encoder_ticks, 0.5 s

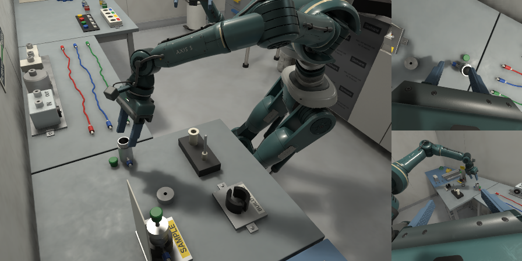R joints 32 24 -1 121 -80 83 -30, 402 -92 307, 11 98 -17, 99 -10 4, 110. L joints -62 140 36 74 103 -52 -122, 614 396 124, 33 19 -93, 52 -86 0, 58. Torso joints 400. Base. Camera 489 1006 650, -8 -76 -65, -100 8 2
2416,2323,2037,3420,1142,2991,1710,110,1346,3644,2463,2886,3215,1451,661,58,400,0,0,2048

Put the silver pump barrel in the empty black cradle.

2417,2323,2035,3422,1140,2990,1712,110,1347,3642,2462,2887,3215,1451,661,58,400,37,-37,2048
